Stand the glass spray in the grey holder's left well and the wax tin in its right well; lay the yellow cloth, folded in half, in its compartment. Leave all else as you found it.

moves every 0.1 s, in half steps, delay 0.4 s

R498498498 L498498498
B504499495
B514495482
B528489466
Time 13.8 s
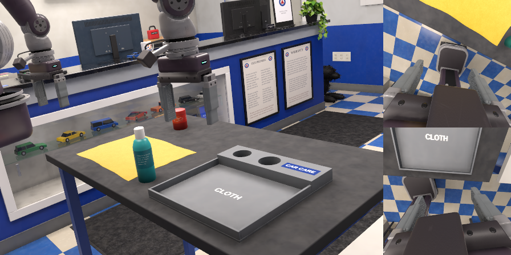C517 R495550437499600500582500443094e453438428 L391552532499600499582500442094e362438504

B540484451
L511504506 B549481439
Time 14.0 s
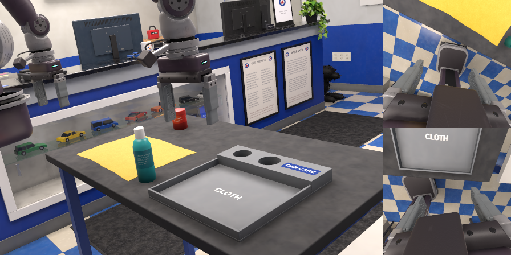C517 R495550437499600500582500442094e454438428 L391552532499600500581500442094e363438504

R509504505 B554478432
B555478432
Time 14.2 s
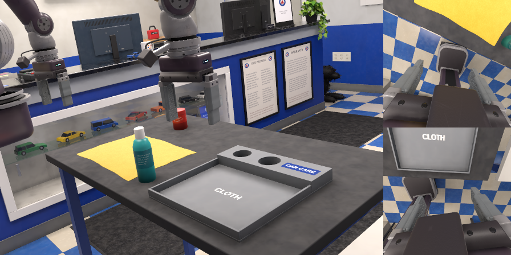C517 R500549432500600500578500437094e458438427 L403552533500600500577500437094e371438507

B552479436
B544482444
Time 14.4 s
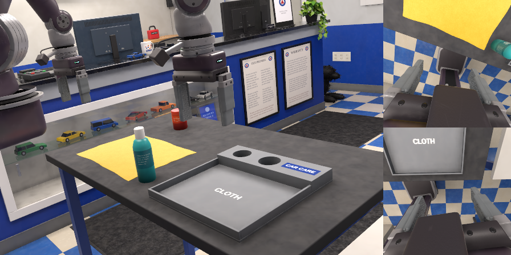C517 R508550428499600500573500432094e466438425 L418552536500600500573500431094e386438512

B534487457
B521492474
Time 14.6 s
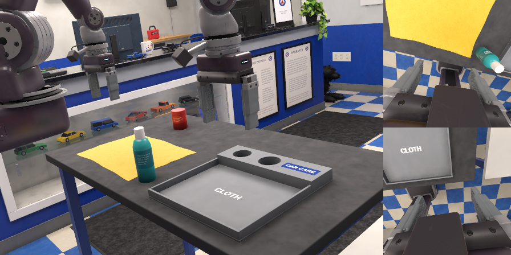C517 R519550420499600500566500425094e475438421 L440553537499600499565500424094e405438516

hold
hold
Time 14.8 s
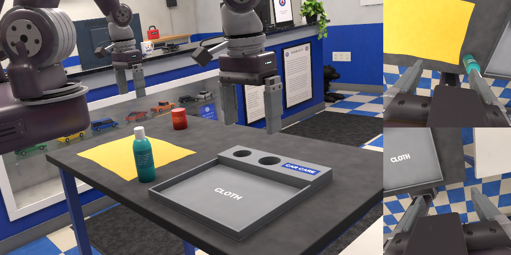C517 R527551411499600500558501418094e483437417 L461553535499600500557500418094e421438518

hold
hold
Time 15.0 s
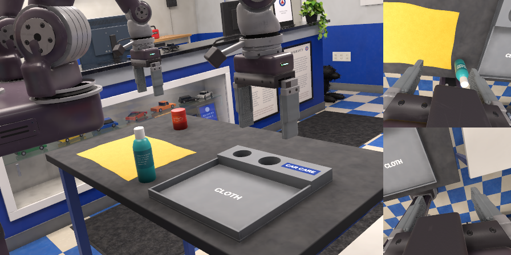C517 R530551408499600500555501417094e486437415 L467552533499600500555501416094e429438518

hold
hold
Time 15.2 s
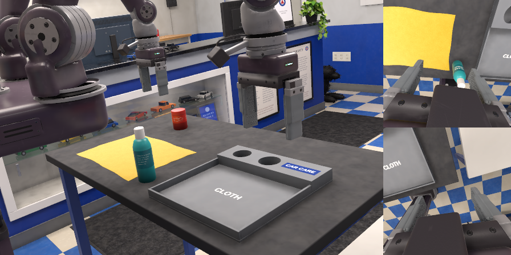C517 R529550407499600500555501417094e486437415 L466552533499600500555500416094e429437518

hold
hold
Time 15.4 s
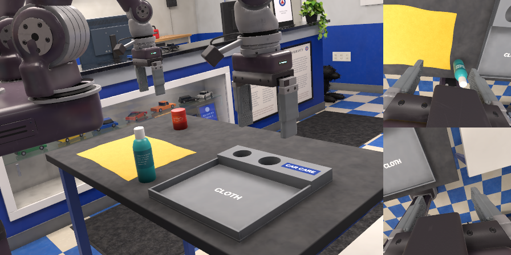C517 R528550408499600500555500417094e486438415 L465552533499600500555500416094e429438518

hold
hold
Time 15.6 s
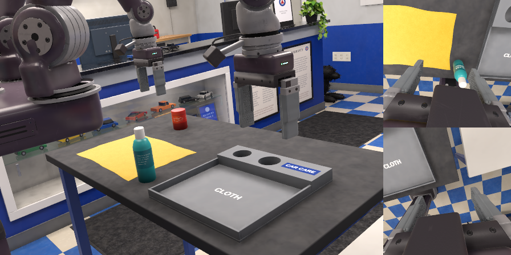C517 R529550408499600500555501417094e487438415 L467552534499600500555500416094e429438518

R495498521500496500500 L501506520502498498500
R491496546500492500500 L505516544503494495500
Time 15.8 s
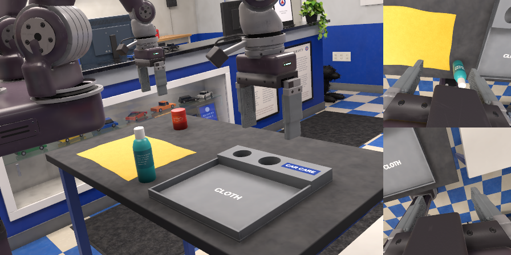C517 R529550408499600500555501417094e487438415 L466552534499600500555500416094e429438518

R485494573502488498500 L505526572505492493500
R480492594502484498500 L506532594507490493500
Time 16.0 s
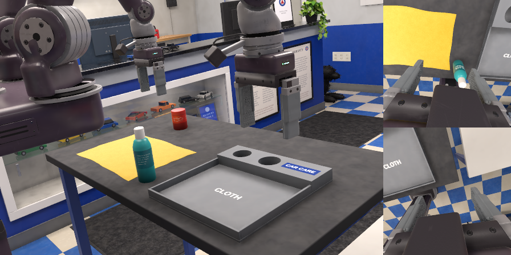C517 R529550408499600500555500417094e487438415 L466552533499600500555500416094e429438518

R476492607502482498500 L508536604509488491500
R476492609502482498500 L510538606511488490500
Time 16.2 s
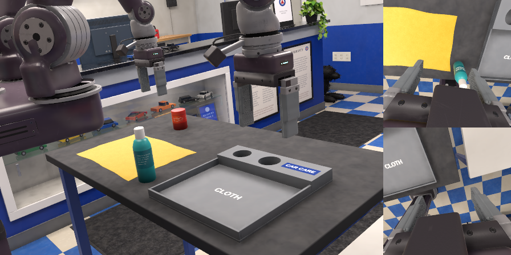C517 R528550414499600500559500419094e486437417 L467555539501600501557500418094e430439521

R472494607504482499500 L510538606511488490500
R466498606504480499500 L510538608511488490500
